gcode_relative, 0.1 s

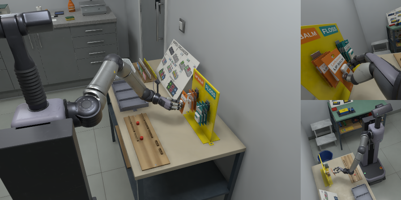R 290 -628 975, 4 -95 -30, -100 -5 0, 19, tips 13 24 104, 20 55 105, 5 55 105, -9 35 47. Base. Camera -706 -210 1744, 80 -20 -57, -26 -97 -1

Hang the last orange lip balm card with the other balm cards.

G91 G1 X0.5 Y-4.4 Z-0.3 A-1.2 B-0.3 C0.0 S3.9
